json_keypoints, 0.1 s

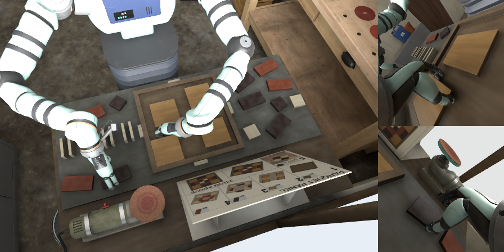R 603 -205 70, 0 0 -100, 100 9 0, 64, tips 13 1 105, 20 78 106, 5 77 106. L 514 12 35, 0 0 -100, 38 93 0, 52, tips 13 -6 104, 20 -70 105, 6 -71 105. Base. Camera 846 -43 861, -39 15 -91, 29 96 3
{"right": {"points": [603.1, -205.2, 189.9, 561.5, -209.1, 69.8, 645.0, -201.6, 70.0], "thumb": [12.6, 1.2, 104.8], "index": [20.0, 77.7, 105.7], "middle": [5.0, 77.5, 105.6]}, "left": {"points": [514.6, 11.4, 154.7, 527.5, 45.0, 34.7, 500.6, -21.4, 34.6], "thumb": [13.1, -6.3, 104.4], "index": [20.2, -70.5, 105.4], "middle": [6.0, -70.8, 105.2]}, "base": [0.0, 0.0, 0.000]}

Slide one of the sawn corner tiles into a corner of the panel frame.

{"right": {"points": [603.7, -205.6, 189.5, 562.1, -209.5, 69.5, 645.4, -202.0, 69.5], "thumb": [12.8, 0.8, 104.8], "index": [19.9, 77.1, 105.7], "middle": [5.0, 77.2, 105.5]}, "left": {"points": [509.2, 17.2, 154.5, 521.8, 50.0, 34.5, 495.8, -14.8, 34.4], "thumb": [12.5, -8.3, 104.4], "index": [20.4, -70.7, 105.4], "middle": [5.3, -70.5, 105.2]}, "base": [0.0, 0.1, 0.000]}
